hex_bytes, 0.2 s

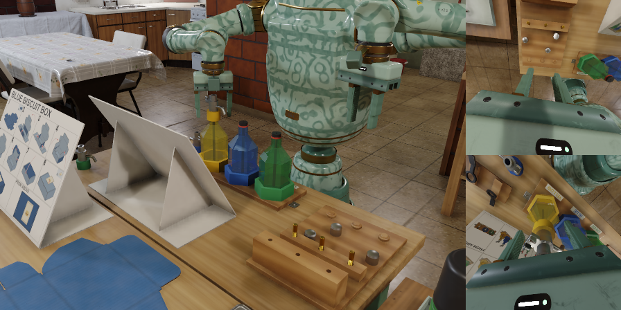R -55 401 1182, 0 100 -1, 100 0 9, 80. L 263 283 798, -2 100 0, -62 -1 78, 39. Base. Camera 590, 0 42 91, 100 -1 0

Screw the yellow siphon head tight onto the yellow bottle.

7FE7FB7FA7FC802395848800800800800800800A58800800800
